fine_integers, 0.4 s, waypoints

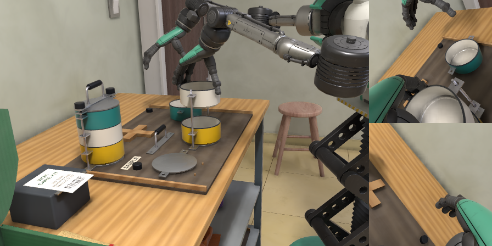R 618 -237 1002, 0 1 -100, 100 -7 0, 96, tips 15 -26 114, 21 120 115, 4 121 116, -13 121 113, -29 118 92. L 537 6 984, -3 -3 -100, -65 76 0, 96, tips 15 16 121, 21 -109 122, 4 -108 125, -12 -104 121, -28 -107 100. Base. Camera 649 1037 1241, -6 -94 -33, -100 8 -5
61811,-23735,100210,-22981,-21353,-50,9600,1496,-2650,11450,2120,12043,11497,356,12114,11596,-1277,12137,11270,-2861,11759,9187,53741,631,98418,10687,-29153,213,9600,1526,1609,12100,2102,-10890,12220,394,-10771,12494,-1221,-10387,12107,-2836,-10651,10036,0,0,0

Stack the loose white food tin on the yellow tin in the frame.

61813,-23727,100203,-22981,-21352,-48,9600,1490,-2667,11438,2113,12051,11537,363,12190,11581,-1272,12155,11261,-2886,11749,9172,53762,689,93636,10715,-29213,120,9395,1326,713,12292,1955,-10000,12501,482,-9940,12587,-1138,-9851,12208,-2831,-10654,10033,-1,3,1
